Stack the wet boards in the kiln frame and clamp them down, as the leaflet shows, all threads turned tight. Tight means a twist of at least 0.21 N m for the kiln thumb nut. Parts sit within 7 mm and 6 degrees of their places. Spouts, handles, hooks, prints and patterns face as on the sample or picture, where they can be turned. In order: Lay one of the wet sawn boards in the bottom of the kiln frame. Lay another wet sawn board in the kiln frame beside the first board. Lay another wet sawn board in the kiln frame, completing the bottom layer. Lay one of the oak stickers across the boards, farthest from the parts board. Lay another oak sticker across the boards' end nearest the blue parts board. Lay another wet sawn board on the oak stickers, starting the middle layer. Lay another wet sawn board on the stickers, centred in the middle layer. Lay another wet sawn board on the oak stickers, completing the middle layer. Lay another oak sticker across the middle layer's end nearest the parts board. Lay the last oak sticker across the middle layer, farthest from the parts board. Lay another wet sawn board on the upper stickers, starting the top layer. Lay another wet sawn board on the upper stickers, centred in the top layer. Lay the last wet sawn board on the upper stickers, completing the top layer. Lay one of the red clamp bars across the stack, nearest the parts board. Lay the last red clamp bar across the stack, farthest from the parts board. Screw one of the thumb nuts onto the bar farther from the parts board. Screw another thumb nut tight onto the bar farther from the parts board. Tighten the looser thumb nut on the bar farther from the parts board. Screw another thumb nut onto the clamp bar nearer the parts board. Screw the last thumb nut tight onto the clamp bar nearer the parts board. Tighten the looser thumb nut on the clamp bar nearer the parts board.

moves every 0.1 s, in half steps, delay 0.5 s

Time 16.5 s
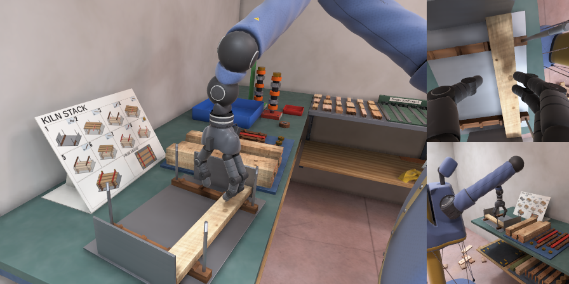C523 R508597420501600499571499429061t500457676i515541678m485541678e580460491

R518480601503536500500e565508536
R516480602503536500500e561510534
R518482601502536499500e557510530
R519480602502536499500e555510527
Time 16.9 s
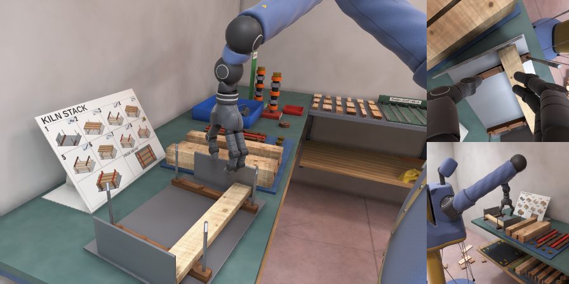C523 R512589442500600499550499413064t500456676i515542678m485543678e596458500

R518482601503536500500e553512525
R519484602503536500500e549514524
R521488601503536500500e544518523
R522490602503536500500e541516520
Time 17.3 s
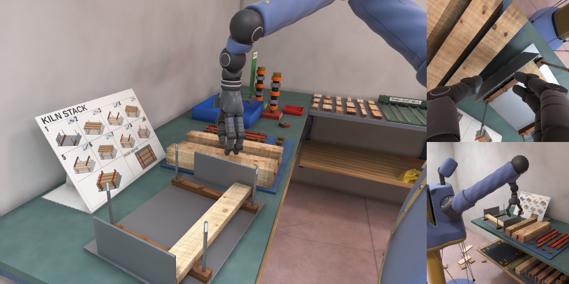C523 R515584464500600499524499403064t500456676i515542678m485543678e611460508

R519490599503536500500e536516517
R520490594502534499500e529516515
R516490576502528499500e522514513
R511492559503522500500e513512510
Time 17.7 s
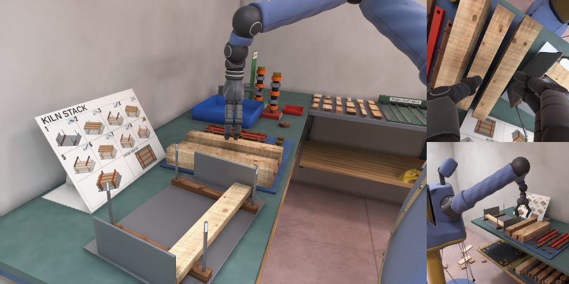C523 R519581487500600499497499400064t500456676i515542678m485543678e622462513

R507496533503514500500
R505496515
R501496504503502500500
hold
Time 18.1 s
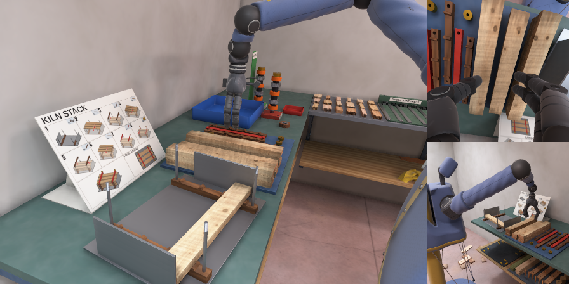C523 R523580509500600499472499404064t500456676i515542678m485543678e630465516

hold
hold
hold
hold
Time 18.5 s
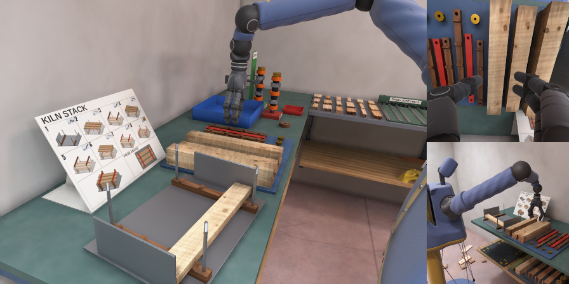C523 R524579516500600499464499407064t500456676i515542678m485543678e631466517

R500496494
hold
hold
R500496497
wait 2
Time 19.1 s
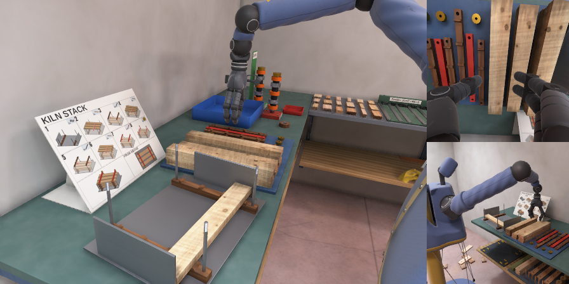C523 R524579516500600500463500407064t500456676i515542678m485543678e631466517

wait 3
R500504497
R500518497
R500544497
R500568497e485536516
R500580497e483542517
R502580496
R502564496e491556523
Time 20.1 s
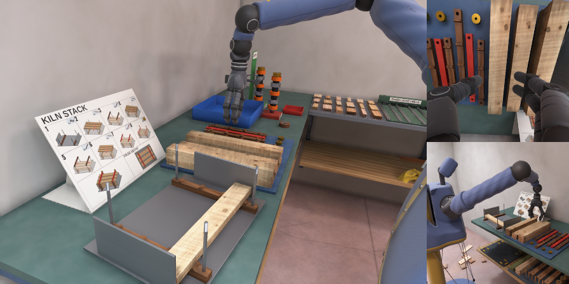C523 R524579516500600500463500407064t500456676i515542678m485543678e631466517

R503544497e498560525
R502522496
R500508497t500504500i500496500m500496500
R499498496500500500500t500505500
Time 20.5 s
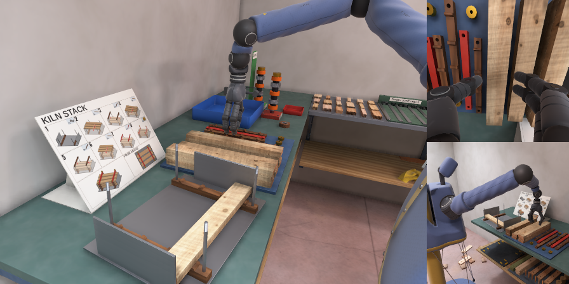C523 R524595516500600500463500407064t500456676i515542678m485543678e627474521

Ri500496500m500495500
R500498497t500499500i500496500m500496500
Rt500499500i500496500m500496500
Ri500496500m500496500
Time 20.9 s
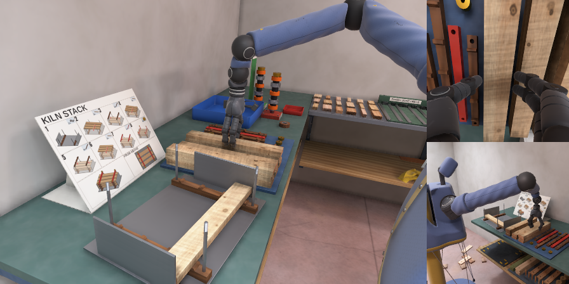C523 R524604516500600500463500407064t500456676i515542678m485543678e627482524

R500498497t500509499i500495500m500495500
Rt500518496i500490498m500490498
R500494497t500525493i500485496m500485496
R499488496t500523494i500484496m500484496
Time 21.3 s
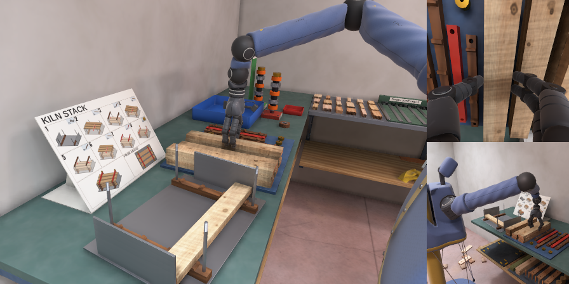C523 R524604516500600500463500407057t500459676i515538678m485538678e627482524

R497474487500496500500t500524494i500482496m500482496
R493460477500492500500t500523494
R483446459500484500500
R476438444500476500500
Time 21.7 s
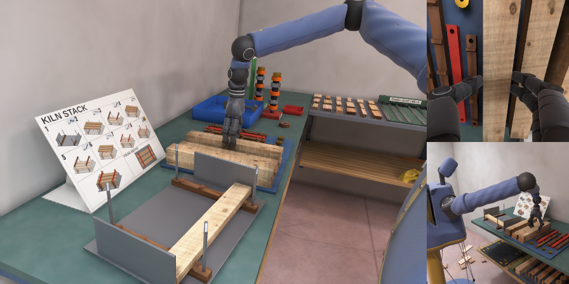C523 R524604516500600500463500407053t500461676i515536678m485536678e627482524

R469438427500470500500e468460475
R466440418500468500500e461458470
R465440414500466500500e457460468
R465442414500464500500e457464468
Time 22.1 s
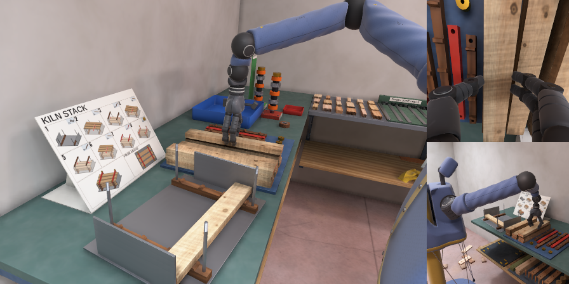C523 R523599513500600499467499406052t500462676i515536678m485536678e626478522

R466446411500464500500e454466468
R466454408499464498500e452468465
R466462405499464498500e450472464
R466472402500464500500e449478465
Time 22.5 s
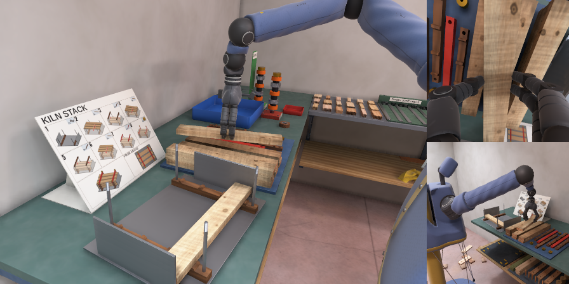C523 R517587497500600500489500401052t500462676i515536678m485536678e619469516

R468480398498462501500e447482466
R469484397497462500500e445484463
R469486397497464500500e442486460
R467488397500464500500e441486459
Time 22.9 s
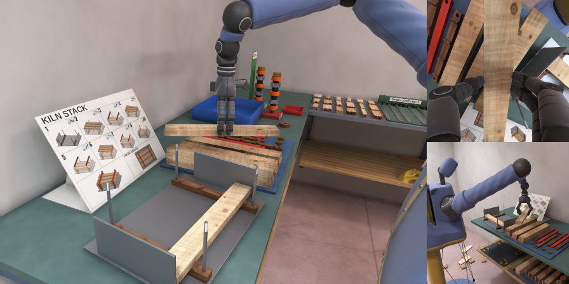C523 R510577478501600500516500401052t500462676i515536678m485536678e609461508

R468488395500464500500e441488456
R468490395498462501500e441488453
R468492398498462501500e441490450
R468496398498464501500e439494447
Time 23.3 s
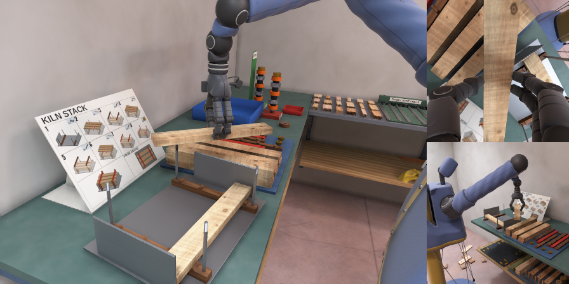C523 R503574457501600500543499410052t500462676i515536678m485536678e597456499

R468504401499466498500e439498447
R467506407497466500500e440502449
R472506421498472501500
R480504440498478501500
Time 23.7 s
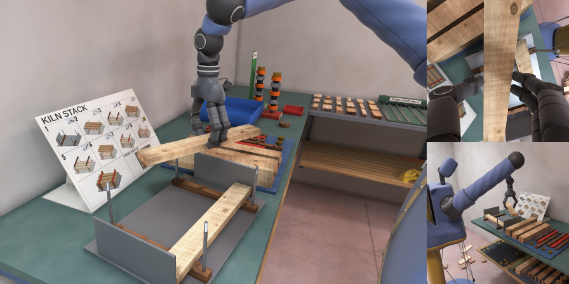C523 R496573435501600500566499425052t500462676i515536678m485536678e584452487

R490502464500488500500
R496498480500494500500
hold
hold
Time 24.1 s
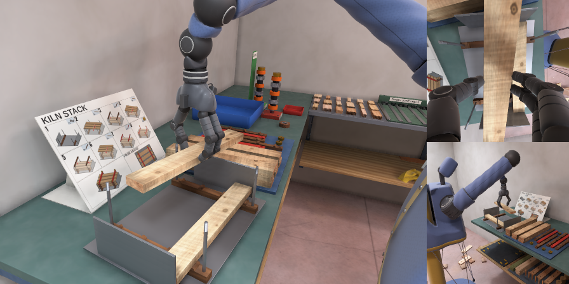C523 R489574415502600500583498444052t500462676i515536678m485536678e571451475

R500496497498500501500
hold
hold
hold
